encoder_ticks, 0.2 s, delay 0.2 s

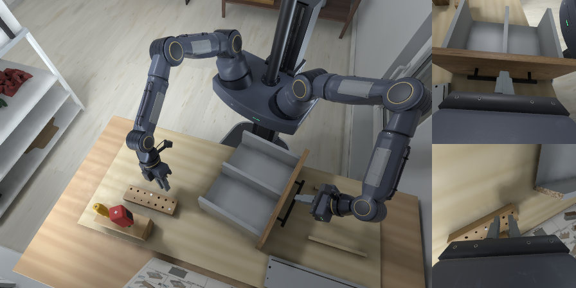R joints -5 65 9 53 -8 54 7, 669 -33 93, 14 38 -92, -10 93 36, 18. L joints 63 37 34 83 2 75 -119, 426 387 143, 7 -69 -72, -100 -10 0, 0. Torso joints 561. Base. Camera 813 342 988, -39 -32 -86, -61 79 -2
1993,2789,2148,2654,1952,2658,2123,18,2768,2467,2436,2992,2075,2903,694,0,561,0,0,2048

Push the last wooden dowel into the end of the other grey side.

1942,2860,2088,2496,1859,2692,2049,18,2769,2466,2436,2993,2076,2903,694,0,561,0,0,2048
